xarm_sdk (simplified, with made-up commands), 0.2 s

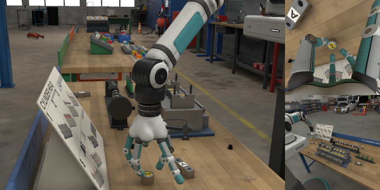R 636 383 48, 0 0 -100, 98 20 0, 47, tips 0 -31 146, 112 -36 130, 18 26 146, -18 25 146, -113 -37 129. Base. Camera 789 1182 466, -16 -95 -26, -99 17 1
arm.set_servo_cartesian([635.6, 383.4, 47.5, 179.9, 0.1, 101.5])
arm.set_gripper_position(250)
arm.move_thumb(0.0, -31.0, 146.2)
arm.move_index(112.2, -36.4, 129.8)
arm.move_middle(18.5, 25.6, 146.5)
arm.move_ring(-18.3, 25.3, 146.4)
arm.move_little(-112.6, -36.7, 129.4)
base.move(0.0, 0.0, 0.0)

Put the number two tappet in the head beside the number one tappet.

arm.set_servo_cartesian([635.5, 382.2, 34.2, 179.9, 0.2, 101.5])
arm.set_gripper_position(210)
arm.move_thumb(0.0, -26.0, 146.2)
arm.move_index(113.5, -36.7, 129.0)
arm.move_middle(15.5, 21.1, 146.5)
arm.move_ring(-15.3, 20.8, 146.4)
arm.move_little(-112.6, -36.4, 129.4)
base.move(0.1, 0.0, 0.0)
